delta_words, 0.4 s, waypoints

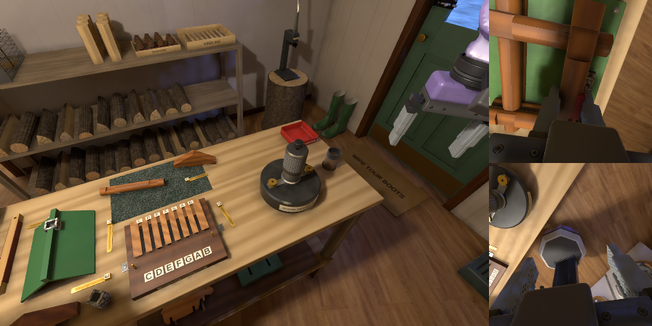R 341 280 319, 0 100 0, 95 0 -32, 94. L -731 552 -18, 0 100 0, 42 0 -91, 28. Base. Camera 1488, 0 73 69, 100 0 0

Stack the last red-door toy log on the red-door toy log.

R right 1 tipaway 0 L right 1 down 13 tipaway 0 close 10
